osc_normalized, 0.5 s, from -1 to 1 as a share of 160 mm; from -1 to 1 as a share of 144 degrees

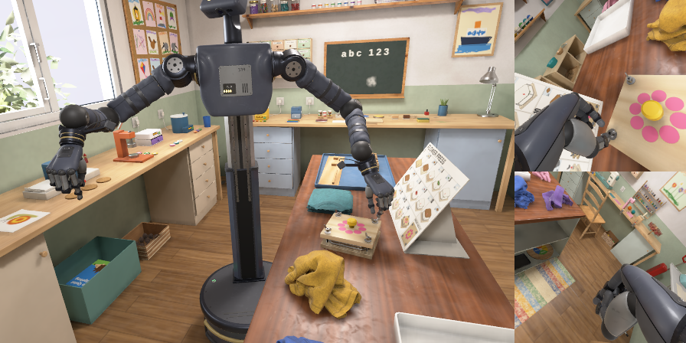R 578 -445 294, 0 -1 -100, 100 0 0, 0, tips 21 44 80, 17 48 125, 6 43 74, -10 40 66, -22 39 60. L 427 459 95, -1 4 -100, -95 -32 0, 4, tips 15 -33 124, 16 -61 125, 6 -44 73, -10 -41 65, -21 -39 59. Base. Camera 1413 5 629, -94 4 -34, 6 100 -5

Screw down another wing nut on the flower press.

[0.000, 0.000, 0.000, 0.000, 0.000, 0.000, 1.00, 0.000, 0.000, 0.000, 0.000, 0.000, 0.000, 0.000, 0.000, 0.000, 0.000, 0.000, 0.000, 0.000, 0.000, 0.000, -0.013, 0.009, 0.002, -0.042, -0.057, 0.412, 1.00, 0.001, -0.053, -0.017, 0.010, 0.053, -0.017, 0.000, 0.000, -0.027, 0.000, -0.004, -0.022, 0.004, 0.005, -0.021, 0.000, 0.000, 0.000]
